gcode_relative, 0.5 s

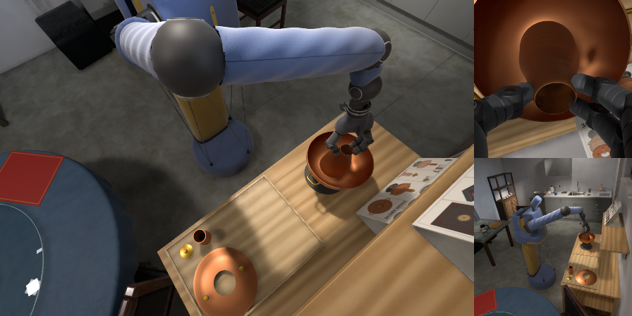R 802 131 262, 25 -3 -97, 49 87 10, 38, tips 0 -31 176, 15 30 178, -15 30 178. Base. Camera 869 -349 978, -37 20 -91, 61 79 -8

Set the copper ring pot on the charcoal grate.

G91 G1 X0.3 Y-0.6 Z-13.7 A0.0 B0.6 C0.5 S23.5
M100 (middle) 0.0 -0.4 -1.5
